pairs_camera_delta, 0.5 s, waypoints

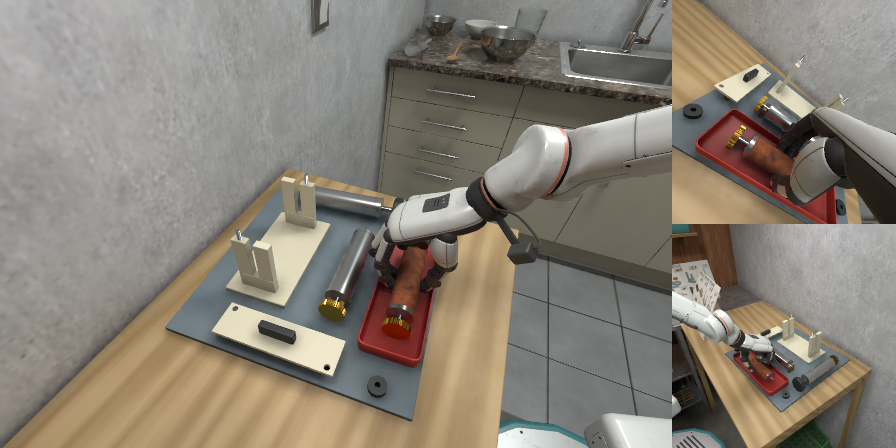R 130 99 621, 0 74 67, -94 -23 26, 37, tips 21 38 176, 34 96 178, 9 97 178, -14 61 79, -31 60 72. Base. Camera 532, 0 -74 -67

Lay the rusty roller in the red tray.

position x=+0 y=-1 z=-2 rotation rx=-0.2 ry=+0.2 rz=-0.2 grip=+2 thumb thumb_x=+0 thumb_y=-1 thumb_z=+0 index index_x=+0 index_y=+1 index_z=+0 middle middle_x=+0 middle_y=+1 middle_z=+0 ring ring_x=+0 ring_y=+0 ring_z=+0 little little_x=+1 little_y=+0 little_z=+0 | base forward=+0 left=+0 turn_left=+0.0
